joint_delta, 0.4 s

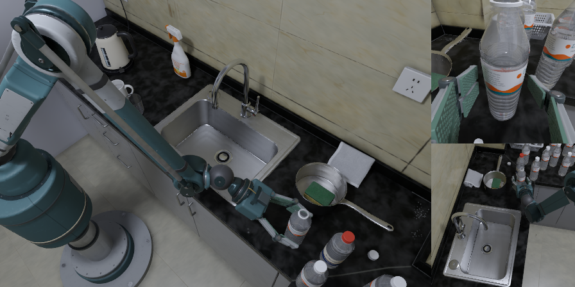R joints 53 48 159 -39 33 44, 546 -851 890, 23 -88 -42, -97 -26 0, 99. Torso joints 186. Camera 151 -939 1850, 40 44 -80, 68 -73 -7

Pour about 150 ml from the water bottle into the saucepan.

R502503498503498497500
